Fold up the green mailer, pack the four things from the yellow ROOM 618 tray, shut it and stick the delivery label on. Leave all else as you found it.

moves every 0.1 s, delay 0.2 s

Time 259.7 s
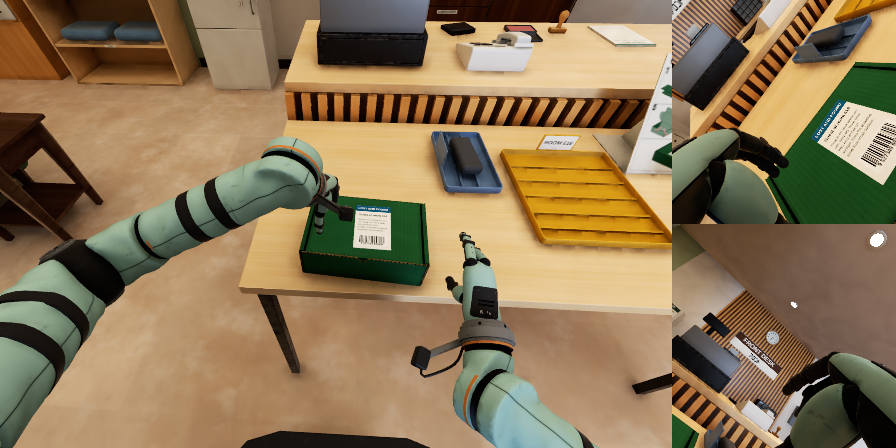C550 R547609315505553585516416551045t513500605i513578606m505536562e599622221 L489612344501600501471501404065t512499605i518422605m503421605e414589296 E503543

L451486496
L470490497
L490496499
hold
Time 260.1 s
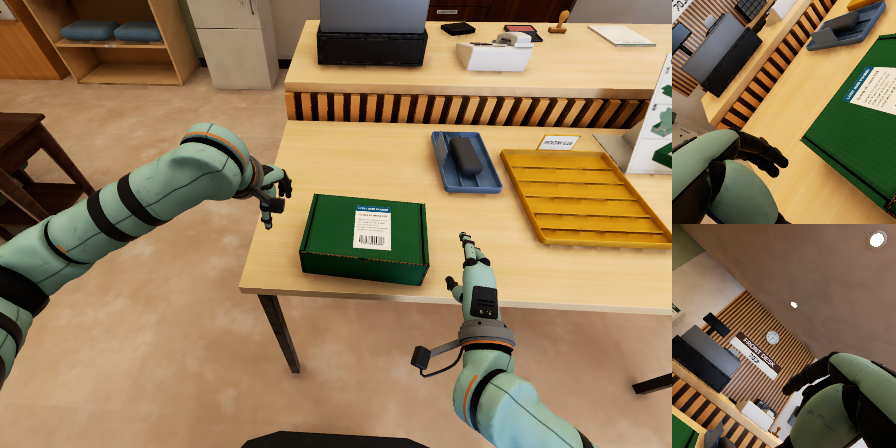C550 R547609315505552585516416551045t513500605i513578606m505536562e600622221 L470607343501600501471501404066t512500605i518421605m503421605e399585290 E503543

hold
L500498499
hold
hold
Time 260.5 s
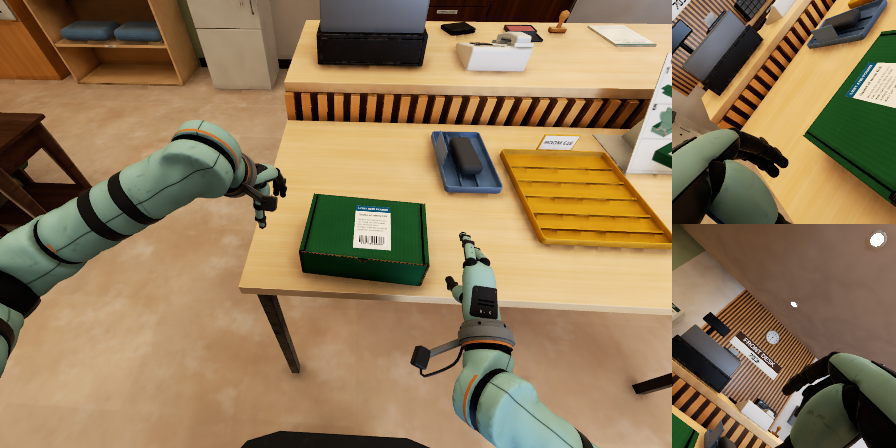C550 R547609315505553585516416551045t513500605i513578606m505536562e599622221 L470607343500600500471500404066t512500605i518421605m503421605e398585289 E503543

hold
hold
hold
hold
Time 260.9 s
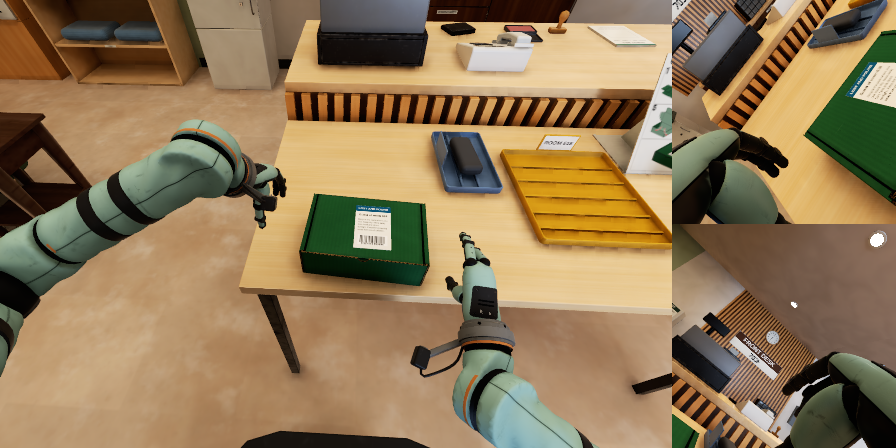C550 R547609315506553585516416551045t513500605i513578606m505536562e599622221 L470607343500600500471500404066t512500605i518421605m503421605e399585289 E503543

hold
hold
hold
hold
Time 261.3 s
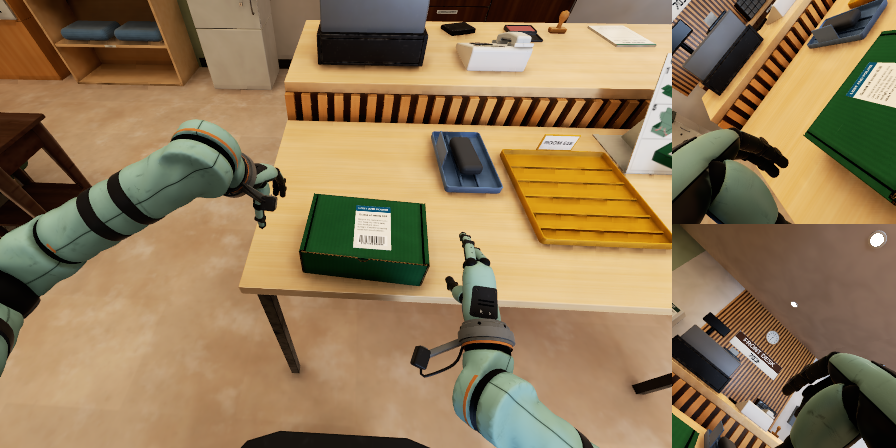C550 R547609315505553585516416551045t513500605i513578606m505536562e599622221 L470607343500600500471500404066t512500605i518421605m503421605e399585289 E503543

done
